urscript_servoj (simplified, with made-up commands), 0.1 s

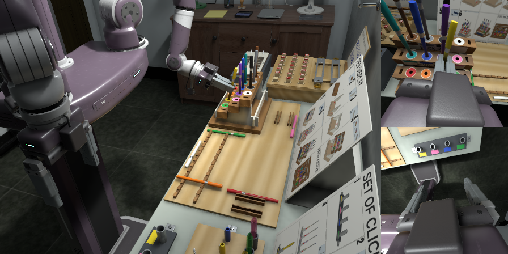R joints 39 3 14 135 0 28 -39, 251 -341 1095, 0 0 -100, 0 -100 0, 94. L joints 62 38 69 92 -56 -77 -23, 353 352 931, 92 0 -39, -4 -99 -10, 8. Torso joints 817. Base. Camera 612 -634 1459, -33 76 -56, 93 35 -8
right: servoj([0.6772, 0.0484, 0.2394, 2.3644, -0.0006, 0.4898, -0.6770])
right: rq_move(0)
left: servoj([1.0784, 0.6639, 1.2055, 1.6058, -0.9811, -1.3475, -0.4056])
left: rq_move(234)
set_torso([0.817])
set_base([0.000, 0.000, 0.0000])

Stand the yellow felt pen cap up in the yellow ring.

right: servoj([0.6766, 0.0478, 0.2393, 2.3649, -0.0010, 0.4900, -0.6761])
left: servoj([1.1155, 0.7286, 1.2149, 1.5483, -1.0311, -1.4079, -0.3978])
left: rq_move(255)
set_base([0.000, 0.000, -0.0003])
